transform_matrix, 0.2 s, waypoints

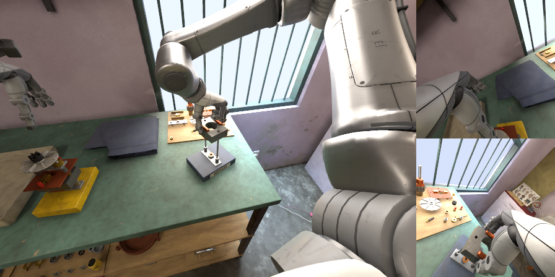R 510 -242 184, 0 -1 -100, 19 -98 1, 62, tips 12 11 134, 26 89 135, 7 89 135, -11 46 60. L 658 190 275, 0 0 -100, -100 0 0, 104, tips 9 10 133, 25 -112 135, 6 -113 135, -11 -113 131. Base. Head -27 41. Camera 131 -39 496, 67 -35 -65, -46 -89 0
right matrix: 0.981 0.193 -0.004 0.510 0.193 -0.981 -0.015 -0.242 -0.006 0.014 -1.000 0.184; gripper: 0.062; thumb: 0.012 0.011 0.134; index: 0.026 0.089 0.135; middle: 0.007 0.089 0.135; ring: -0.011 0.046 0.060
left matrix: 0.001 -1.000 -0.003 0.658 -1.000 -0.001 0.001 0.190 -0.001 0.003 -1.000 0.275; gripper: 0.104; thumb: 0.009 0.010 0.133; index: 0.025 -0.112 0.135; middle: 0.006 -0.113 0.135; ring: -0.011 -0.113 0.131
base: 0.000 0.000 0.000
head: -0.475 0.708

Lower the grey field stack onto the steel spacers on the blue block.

right matrix: 0.982 0.185 -0.036 0.510 0.184 -0.983 -0.018 -0.243 -0.039 0.011 -0.999 0.184; gripper: 0.047; thumb: 0.013 0.042 0.129; index: 0.025 0.075 0.134; middle: 0.006 0.074 0.132
left matrix: 0.001 -1.000 -0.003 0.658 -1.000 -0.001 0.002 0.190 -0.002 0.003 -1.000 0.275
